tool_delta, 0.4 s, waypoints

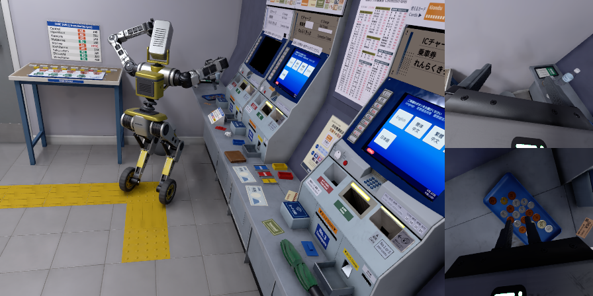R 18 692 2527, 33 94 2, 9 -1 -100, 26. L -501 355 2674, 15 42 89, 99 0 -17, 110. Base. Camera 778, 5 44 89, 99 -11 0

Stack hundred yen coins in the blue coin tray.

R504490545493502525500 L500500500 B500500500
